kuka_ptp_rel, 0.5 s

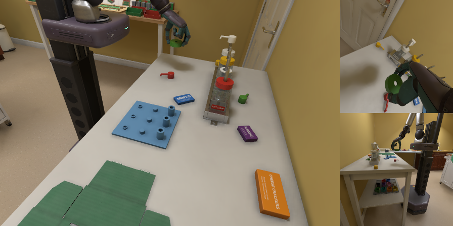R joints -26 13 -2 141 39 -13 -26, 382 129 1014, 0 0 -100, 99 17 0, 52, tips 15 13 124, 24 80 125, 6 80 126, -10 41 61, -21 40 56. Torso joints 782. Base. Camera 582 -708 1289, -18 76 -63, 96 28 7

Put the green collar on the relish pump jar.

PTP_REL {A1 11.09, A2 -5.87, A3 0.31, A4 -4.84, A5 9.91, A6 14.80, A7 -25.12}
GRIP(37.1)
